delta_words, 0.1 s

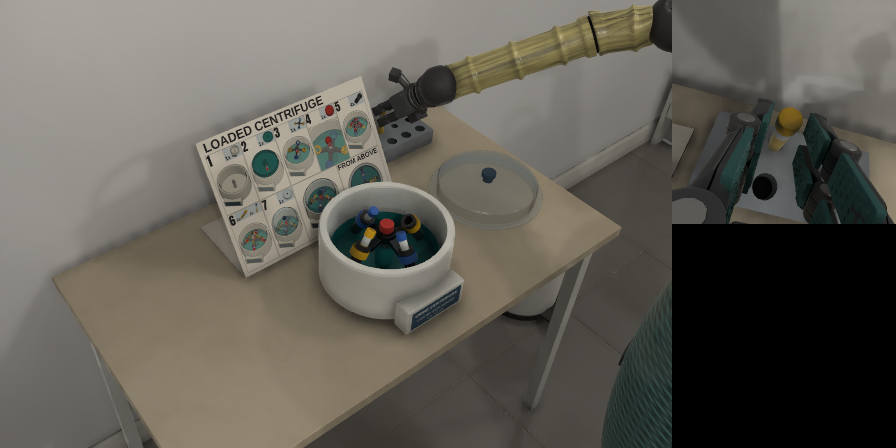R 136 1034 1485, -42 71 57, 80 0 59, 29. Base. Camera 1146, 1 69 72, 100 -1 0

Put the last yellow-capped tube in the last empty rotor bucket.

R left 2 down 7 away 2 tipaway 0 B500500500
